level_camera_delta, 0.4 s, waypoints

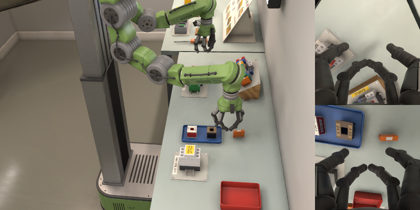R 218 1042 1174, -2 100 0, 100 2 5, 69, tips 18 -43 147, 18 42 146, -18 8 147, -18 -8 147. L 190 1036 1787, 0 100 -1, 76 1 65, 70, tips 19 43 146, 18 -43 146, -18 -5 146, -18 4 145. Base. Camera 1142, -4 62 79, 100 7 0

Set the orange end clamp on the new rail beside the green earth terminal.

R558535512500500498501i500500500m500501501r500499501 L500500500500500500500t500500500i500500500m500540469r500461470 B500500500
